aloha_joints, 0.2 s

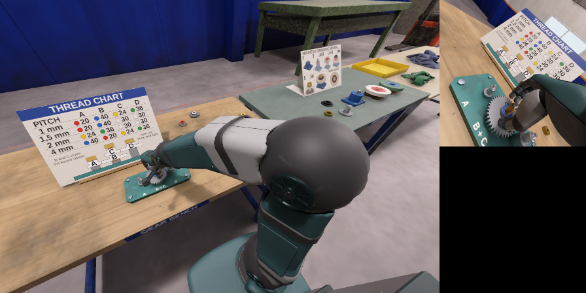R joints -28 -2 130 6 0, 470 233 935, 13 7 -99, 88 46 15, 47, tips 16 17 124, 21 79 125, 4 79 125. Torso joints 491. Base. Camera 15 142 1446, 66 -27 -70, -38 -93 0
[-0.483, -0.029, 2.270, 0.106, 0.004, 0.49, 0.016, 0.017, 0.124, 0.021, 0.079, 0.125, 0.004, 0.079, 0.125, 0.491, 0.000, 0.000, 0.000]

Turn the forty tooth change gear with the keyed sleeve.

[-0.509, -0.017, 2.269, 0.095, 0.003, 0.56, 0.016, 0.011, 0.125, 0.021, 0.080, 0.125, 0.004, 0.078, 0.125, 0.491, 0.000, 0.000, 0.000]
